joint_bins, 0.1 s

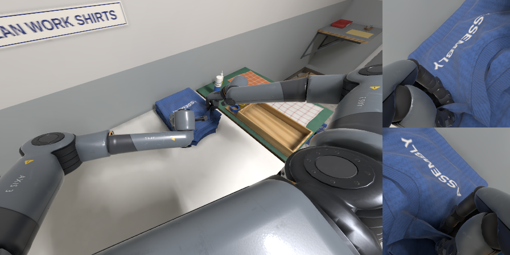R joints 62 86 -88 108 76 -24 16, 585 -322 93, -1 0 -100, 88 47 -1, 1, tips 17 41 122, 24 58 125, 6 59 125, -13 53 121. L joints 70 21 -89 99 30 -85 107, 523 -112 91, 5 1 -100, -100 -8 -5, 0, tips 16 -44 121, 25 -58 124, 6 -58 124, -13 -53 121. Torso joints 677. Base. Head -20 53. Camera 120 -26 624, 57 -21 -80, -34 -94 0

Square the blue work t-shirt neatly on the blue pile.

127 129 128 130 126 128 129 0 128 128 128 128 128 128 128 128 128 128 128 128 128 127 128 128 128 127 128 0 128 128 128 128 128 128 128 128 128 128 128 128 128 128 128 128 128 128
